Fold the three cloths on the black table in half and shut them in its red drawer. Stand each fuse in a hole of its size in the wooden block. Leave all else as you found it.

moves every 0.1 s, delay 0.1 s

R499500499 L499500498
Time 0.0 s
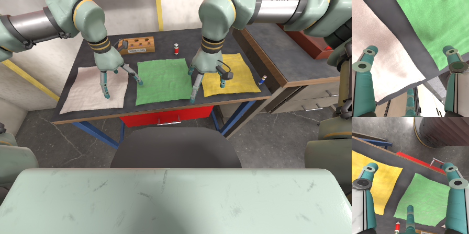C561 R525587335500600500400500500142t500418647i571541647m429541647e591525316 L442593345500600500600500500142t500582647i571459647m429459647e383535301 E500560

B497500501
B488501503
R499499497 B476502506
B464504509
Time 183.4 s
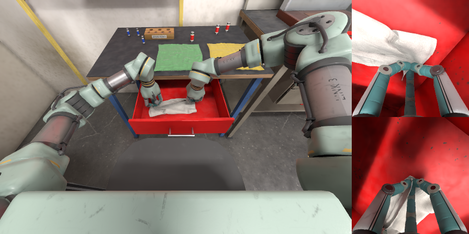C555 R515628371499595533513532406001t500493647i508506647m493507647e566534326 L461627361500600505446505416002t500509644i508498643m491494644e403582316 E500555

Rt500483500i513506500m486505500 Lt500514503i513490504m487493503
Rt500490500i509505501m491504501 Lt500507501i507495502m493496501
Rt500497500i504502500m497502500
Rt500501500m500501500 Lt500499500
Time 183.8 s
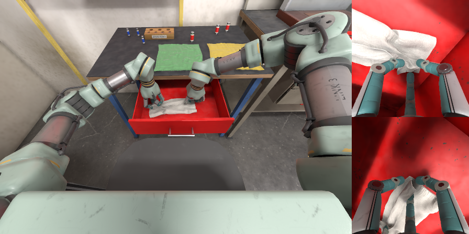C555 R515628371499595533513532406029t500476646i519511646m480511646e566534326 L461627361500600505446505416030t500523647i520488646m480488646e403582316 E500555

Lt500499500
R499500499
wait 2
R499500500501500499500 L499501499501500500500
R499500501 L499501500
R499501502503500499500 L499501501502500500500
R500501503504500500500 L499501502502500500500
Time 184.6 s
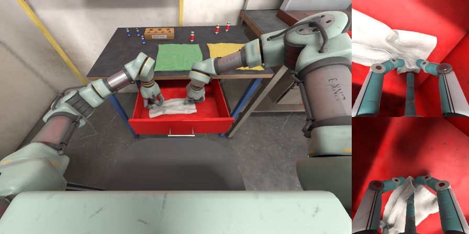C555 R515627371499594533513533406029t500478646i520511646m481511646e566534326 L461627361500600506446505416030t500523647i520488646m480488646e403582316 E500555

R500501504505500500500 L499500503503500500500
R500500505506500500500 L499500504503500500500
R500499506506500500500 L499499504504500500500
R500499506507500500500 L499498504504500500500
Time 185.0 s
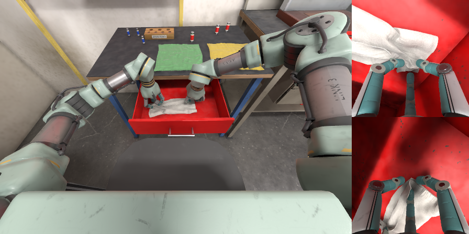C555 R515627373499593538513537408029t500478646i520511646m481511646e566534326 L461627362500600509446507416030t500523647i520488646m480488646e403582316 E500555

R500498506507500500500 L499497504
R499498505507500500500 L499496503503500500500
R499497504506500500500 L499495503
R499497503505500500500 L499496502502500500500
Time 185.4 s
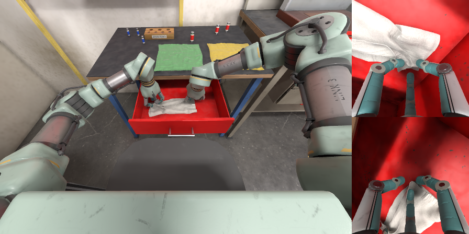C555 R515627375499590544513544411029t500478646i520511646m481511646e567534326 L461626364500599512446510417030t500523647i520488646m480488646e403582316 E500555

L499497501
hold
hold
R499500500501500499500
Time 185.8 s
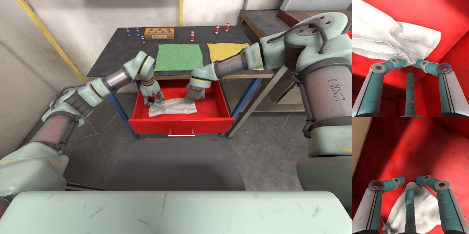C555 R515626376499588548513548413029t500478646i520511646m481511646e567534326 L461625365499599514446511417030t500523647i520488646m480488646e402581316 E500555

hold
hold
R499500499500500500500
L499500499
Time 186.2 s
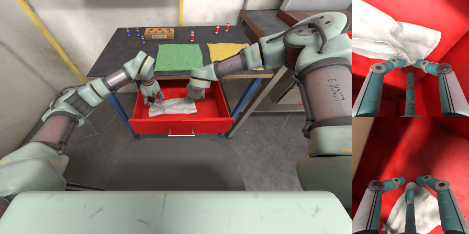C555 R515626376500587549513548413029t500478646i520511646m481511646e566534326 L461625365499599514446511417030t500523647i520488646m480488646e402581316 E500555

R499497496499500500500 L499497497
R499492493498499500500 L500492495499501500500
R499486488496499500500 L500486493498503500500
R499480484495498500500 L501480491497505500500
R500475481493497499500 L501475489496507501500
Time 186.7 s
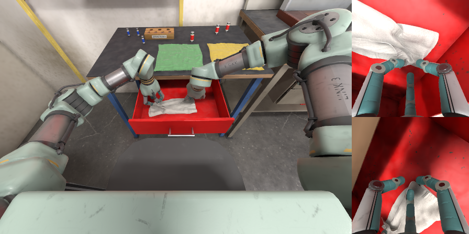C555 R515624374499588547513547413029t500478646i520511646m481511646e567532325 L461623364500599513445510417030t500523647i520488646m480488646e402579316 E500555

R500471479491496498500 L502471487496510501500
R500468477488494498500 L502467487495514501500
R500467476487492497500e514473487 L503464486495518501500
R500466477486491497500 L503463487495521501500
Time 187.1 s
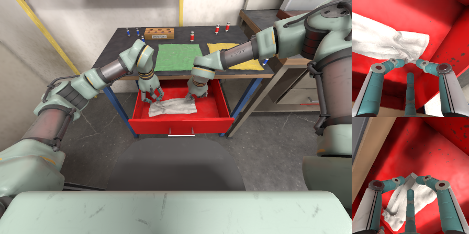C555 R516615368499592539518538409029t500478646i520511646m481511646e569525323 L462614360500600509437507423030t500523647i520488646m480488646e401572318 E500555

R500466479486490497500 L504463488495522501500e511459511
R501467484486490497500 L503466491495523501500
R501468489487490498500 L502468494495523501500
R501469494488491498500i499500500 L502470496497523500500
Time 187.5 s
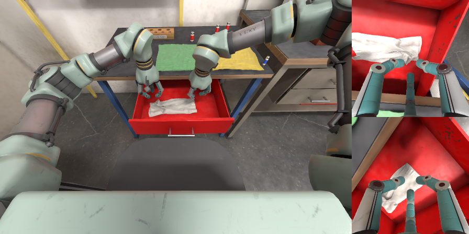C555 R516605361499597525528524407029t500478646i520511646m481511646e571516319 L464602357500600503420502440030t500523647i520488646m480488646e401561320 E500555

R501471497490491499500 L501472497498524500500
R500472498492491499500 L501474499499524500500
R500473499493491499500 L501475500500524500500
R501473499493491499500 L501477501500524500500
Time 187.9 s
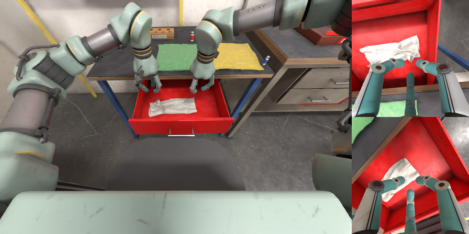C555 R517595360499599513538512408028t500478646i519511646m481511646e571511317 L464592356500600500407500462030t500523647i520488646m480488646e402551321 E500555

R501474500493492499500 L501478502500524500500
R501477500493492499500 L500481503500523500500
R500480500494493499500 L500484504500521500500
R499484500495494499500 L500488504500517500500
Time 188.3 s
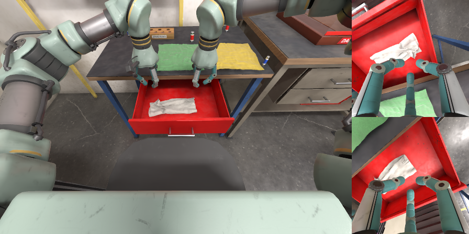C555 R518586359499600505547505412028t500478646i519511646m481511646e569508316 L465585357500600500401500488030t500523647i520488646m480488646e403544321 E500555

R499488500 L500492503500513500500
R499493499498497500500
L499498500500504499500
R499499499
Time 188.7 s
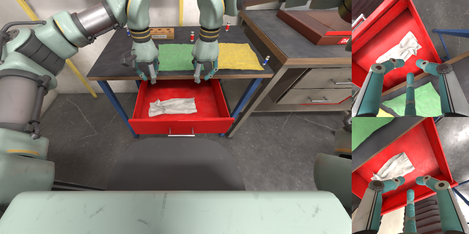C555 R518582360500600501551501414028t500478646i519511646m481511646e568506315 L465582358500600500400500505030t500523647i520488646m480488646e404540321 E500555

hold
hold
R497501499500503499500t500495500i505502500m495502500 L496501500500503500500t500505500i504498500m496498500
R496501499500505499500t500486500i512507500m488507500 L492500500500506500500t500508500i507496500m493496500
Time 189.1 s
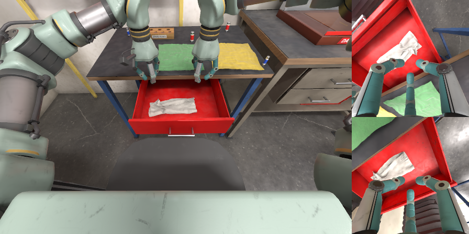C555 R518581359499600500552501415028t500478646i519511646m481511646e568506315 L465581358500600500400500506030t500523647i520488646m480488646e404540321 E500555

R493501498500509499500t500479500i519511500m482510500 L487499500500509500500
R491502497500512500500t500475500i523513500m478513500 L482498500501512500500
R489503496500516500500t500474500i524514500m476514500 L479497501500515500500
R488504496500518500500t500480500i518510500m481511500 L476496501500518500500
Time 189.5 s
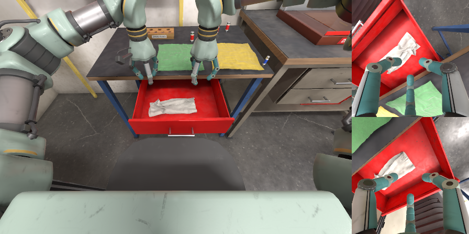C555 R516582359500600500545500411067t500458646i535521647m465520646e566506316 L462581359500600500401500514045t500530647i526485646m474485646e401539320 E500555

R487504496500519500500t500489500 L475496502500519500500
R486505496500519500500 L475497502500519500500
R486505496500519500500t500499500i502501500 L476497502500519500500
R485505497500519500500 L476497502500519500500
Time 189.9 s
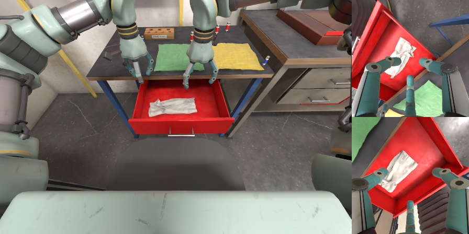C555 R513583358500600500526500403106t500439647i553530647m447531647e564507317 L455579359500600500406500534046t500531647i527484646m473485646e396536317 E500555

R485506497500519500500 L477498501500520500500
R485506497500519499500e497502502 L477497501500520500500
R485507497500519499500e497502502 L478498501500520500500
R485507497500519499500 L478498501500519500500
